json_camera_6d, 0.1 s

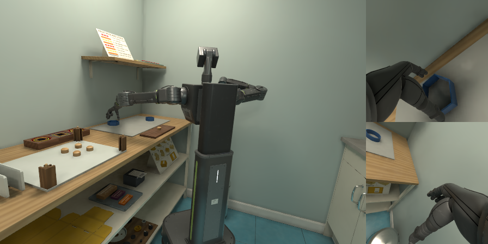R 259 -170 1677, -6 98 21, -40 -22 89, 81, tips 13 -10 103, 18 89 104, 3 90 105, -11 90 102, -24 88 86. L -564 -27 1575, -7 97 22, 96 13 -25, 81, tips 12 11 103, 19 -87 105, 5 -89 105, -9 -34 55, -18 -33 50. Base. Camera 406, 6 -97 -22
{"right": {"position": [0.259, -0.170, 1.677], "rotation": [-0.916, 0.030, -0.400, -0.397, -0.220, 0.891], "gripper": 0.081, "thumb": [0.013, -0.010, 0.103], "index": [0.018, 0.089, 0.104], "middle": [0.003, 0.090, 0.105], "ring": [-0.011, 0.090, 0.102], "little": [-0.024, 0.088, 0.086]}, "left": {"position": [-0.564, -0.027, 1.575], "rotation": [0.269, -0.193, 0.944, 0.960, 0.129, -0.247], "gripper": 0.081, "thumb": [0.012, 0.011, 0.103], "index": [0.019, -0.087, 0.105], "middle": [0.005, -0.089, 0.105], "ring": [-0.009, -0.034, 0.055], "little": [-0.018, -0.033, 0.050]}, "base": [0.000, 0.000, 0.000]}

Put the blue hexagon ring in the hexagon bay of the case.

{"right": {"position": [0.259, -0.170, 1.677], "rotation": [-0.916, 0.030, -0.400, -0.397, -0.220, 0.891], "gripper": 0.081, "thumb": [0.013, -0.010, 0.103], "index": [0.018, 0.089, 0.104], "middle": [0.003, 0.090, 0.105], "ring": [-0.011, 0.090, 0.102], "little": [-0.024, 0.088, 0.086]}, "left": {"position": [-0.564, -0.021, 1.577], "rotation": [0.269, -0.193, 0.944, 0.960, 0.129, -0.247], "gripper": 0.081, "thumb": [0.012, 0.011, 0.103], "index": [0.019, -0.089, 0.104], "middle": [0.005, -0.090, 0.105], "ring": [-0.009, -0.033, 0.055], "little": [-0.017, -0.034, 0.050]}, "base": [0.000, 0.000, 0.000]}
